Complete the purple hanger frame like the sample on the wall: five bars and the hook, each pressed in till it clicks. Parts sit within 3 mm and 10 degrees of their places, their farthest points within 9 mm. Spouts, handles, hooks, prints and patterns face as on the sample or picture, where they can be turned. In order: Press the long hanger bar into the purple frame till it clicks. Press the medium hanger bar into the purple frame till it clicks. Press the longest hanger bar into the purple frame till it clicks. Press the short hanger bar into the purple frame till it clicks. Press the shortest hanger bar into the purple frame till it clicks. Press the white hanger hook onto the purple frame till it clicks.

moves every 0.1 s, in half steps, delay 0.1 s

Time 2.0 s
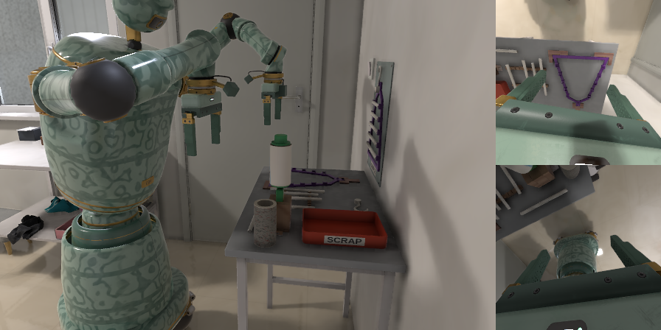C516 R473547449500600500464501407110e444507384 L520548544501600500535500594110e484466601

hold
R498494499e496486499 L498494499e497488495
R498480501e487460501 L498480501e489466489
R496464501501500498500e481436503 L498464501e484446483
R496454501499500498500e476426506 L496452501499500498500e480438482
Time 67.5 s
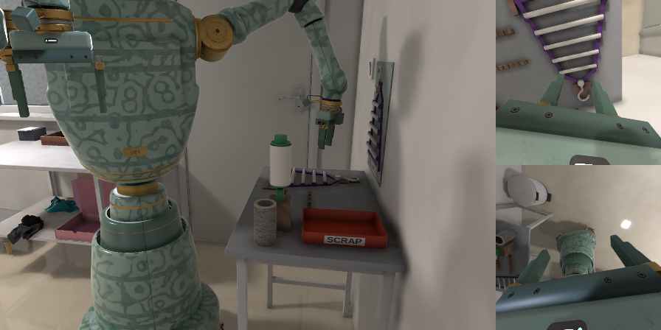C516 R420518397501600500406501466110e348462391 L565569539493600505558500581050e536450543

done
